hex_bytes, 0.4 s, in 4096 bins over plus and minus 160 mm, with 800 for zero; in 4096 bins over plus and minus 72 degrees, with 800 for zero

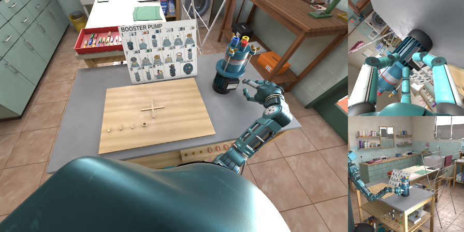R 363 465 480, -25 41 88, -89 27 -38, 34, tips 0 -24 152, 22 13 152, -22 13 153. Base. Head 34 57. Camera 590, 0 84 54, 100 0 0

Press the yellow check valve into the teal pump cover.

85BA0D7ED865895751CD98008008007EF7F580181A7EF7F2800800800800800
